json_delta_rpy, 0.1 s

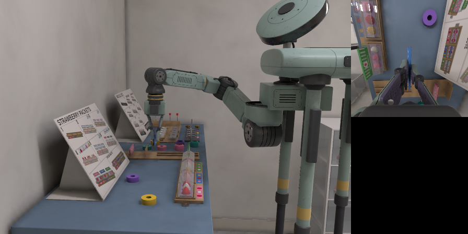R 635 -116 142, 1 -1 -100, 100 2 1, 6. Base. Camera 468 1220 447, 6 -98 -16, -100 -6 1

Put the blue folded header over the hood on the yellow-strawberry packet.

{"arm": {"position": {"x": -17.2, "y": 15.3, "z": 1.6}, "grip": 0.00}}
